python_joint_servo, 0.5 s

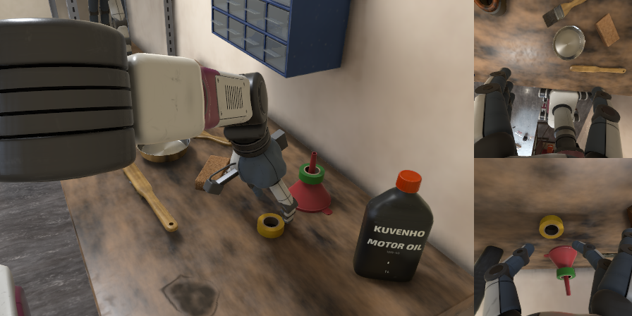R joints 120 41 57 87 88 50 134, 718 -262 64, 35 5 -94, -9 100 2, 62, tips 0 -41 145, 23 102 129, 0 39 146, -23 102 129. L joints 151 24 52 94 -51 -75 141, 583 133 266, 0 0 -100, 0 -100 0, 126, tips 0 76 145, 23 -74 147, 0 -74 147, -23 -74 147. Torso joints 125. Camera 376 -718 522, 43 72 -54, 87 -50 2
right.servo_j([2.101, 0.707, 0.987, 1.523, 1.541, 0.871, 2.332])
right.gripper.move(0.062)
right.move_thumb(0.000, -0.041, 0.145)
right.move_index(0.023, 0.102, 0.129)
right.move_middle(0.000, 0.039, 0.146)
right.move_ring(-0.023, 0.102, 0.129)
left.servo_j([2.627, 0.424, 0.915, 1.647, -0.883, -1.305, 2.463])
left.gripper.move(0.126)
left.move_thumb(0.000, 0.076, 0.145)
left.move_index(0.023, -0.074, 0.147)
left.move_middle(0.000, -0.074, 0.147)
left.move_ring(-0.023, -0.074, 0.147)
torso.move(0.125)

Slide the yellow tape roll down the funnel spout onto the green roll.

right.servo_j([2.084, 0.706, 0.982, 1.519, 1.535, 0.857, 2.330])
right.gripper.move(0.063)
right.move_middle(0.000, 0.040, 0.146)
